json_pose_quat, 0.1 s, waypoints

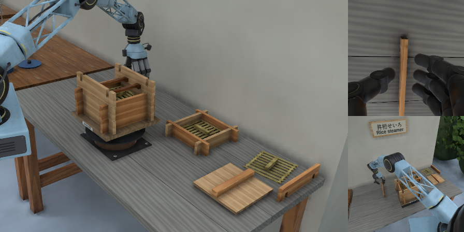R 750 541 106, 3 -10 -99, 26 -96 11, 31, tips 0 -31 176, 30 23 178, 0 23 178, -30 23 178. Base. Camera 79 -1117 847, 42 78 -46, 89 -44 6
{"arm": {"position": [0.750, 0.541, 0.106], "rotation": [0.052, 0.990, 0.131, 0.009], "gripper": 0.031, "thumb": [0.000, -0.031, 0.176], "index": [0.030, 0.023, 0.178], "middle": [0.000, 0.023, 0.178], "ring": [-0.030, 0.023, 0.178]}, "base": [0.000, 0.000, 0.000]}

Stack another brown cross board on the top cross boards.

{"arm": {"position": [0.748, 0.542, 0.106], "gripper": 0.028, "thumb": [0.000, -0.026, 0.176], "index": [0.030, 0.024, 0.178], "middle": [0.000, 0.024, 0.178]}, "base": [0.000, 0.000, -0.001]}
